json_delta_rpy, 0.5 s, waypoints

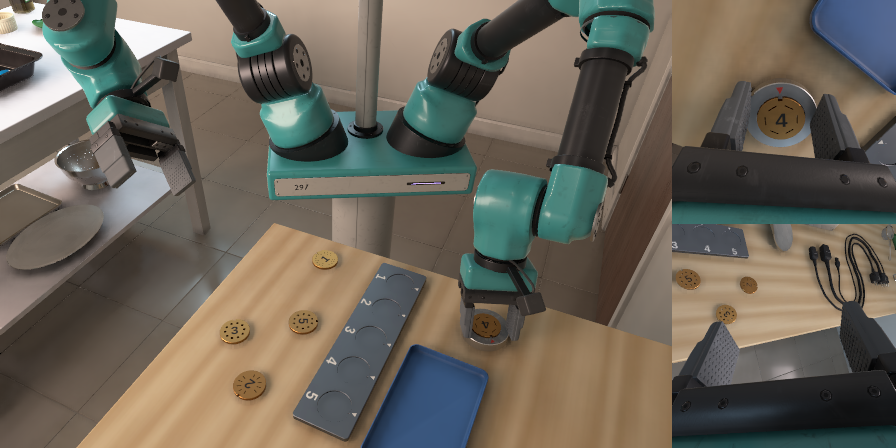R 563 -346 249, 77 41 -49, 64 -49 60, 94. L 653 110 33, 30 -4 -95, -12 -99 0, 56. Camera 1143 -146 637, -77 5 -63, 6 100 0

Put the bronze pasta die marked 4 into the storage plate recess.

{"right": {"position": {"x": 0.0, "y": -0.1, "z": 0.0}}, "left": {"position": {"x": 0.1, "y": 0.0, "z": 0.0}, "grip": 0.36}}
